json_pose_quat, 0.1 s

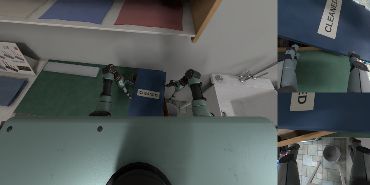R 433 -256 97, -13 42 -90, 98 -5 -17, 126, tips 0 -75 145, 12 74 147, -12 74 147. L 439 65 137, -21 -54 -82, -97 0 25, 126, tips 0 75 146, 12 -74 147, -12 -74 146. Base. Head 0 66. Camera 113 -1 819, 41 0 -91, 0 -100 0
{"right": {"position": [0.433, -0.256, 0.097], "rotation": [0.204, -0.719, -0.657, -0.097], "gripper": 0.126, "thumb": [0.000, -0.075, 0.145], "index": [0.012, 0.074, 0.147], "middle": [-0.012, 0.074, 0.147]}, "left": {"position": [0.439, 0.065, 0.137], "rotation": [0.280, 0.698, -0.649, 0.111], "gripper": 0.126, "thumb": [0.000, 0.075, 0.146], "index": [0.012, -0.074, 0.147], "middle": [-0.012, -0.074, 0.146]}, "base": [0.000, 0.000, 0.000], "head": [0.000, 1.149]}

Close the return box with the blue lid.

{"right": {"position": [0.429, -0.260, 0.108], "rotation": [0.204, -0.725, -0.650, -0.098], "thumb": [0.000, -0.074, 0.146], "middle": [-0.012, 0.074, 0.146]}, "left": {"position": [0.441, 0.071, 0.136], "rotation": [0.262, 0.683, -0.673, 0.103], "index": [0.012, -0.074, 0.146]}}
